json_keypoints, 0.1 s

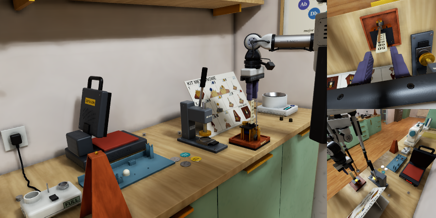R 686 -39 211, 1 0 -100, -48 88 0, 32. Camera -248 562 446, 95 -22 -24, -24 -97 -7
{"arm": {"points": [684.6, -38.9, 330.9, 698.4, -61.5, 211.0, 673.5, -15.8, 210.8]}}

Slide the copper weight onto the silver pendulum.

{"arm": {"points": [684.7, -39.1, 338.9, 698.5, -61.5, 218.9, 673.5, -15.8, 218.8]}}
